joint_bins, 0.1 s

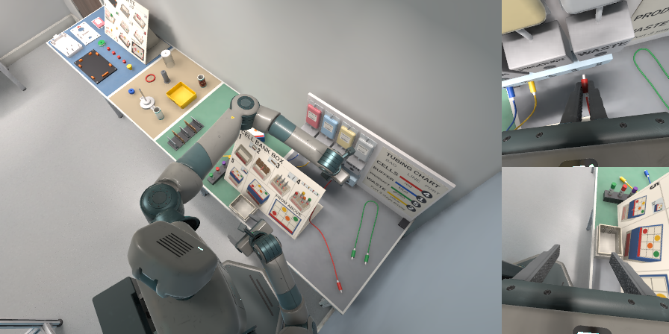R joints 21 3 -65 133 -142 97 -15, 251 183 962, -11 62 -77, 97 23 5, 104. L joints 80 32 -95 99 -118 78 81, 681 160 964, 31 5 -95, 17 -99 0, 12. Torso joints 824. Camera 190 -171 2148, 17 42 -89, 85 -52 -8

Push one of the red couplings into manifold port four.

128 128 128 128 128 128 128 208 125 128 128 125 125 125 129 0 128
